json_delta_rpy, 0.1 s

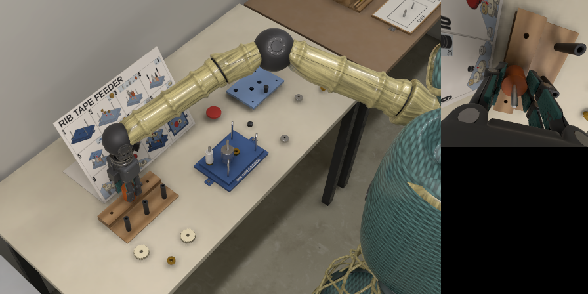R 842 240 67, 0 0 -100, -97 24 0, 38. Base. Camera 154 985 1486, 28 -56 -78, -89 -46 0

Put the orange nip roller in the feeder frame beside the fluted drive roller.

{"arm": {"position": {"x": -2.8, "y": -3.8, "z": 11.4}, "grip": 0.21}}
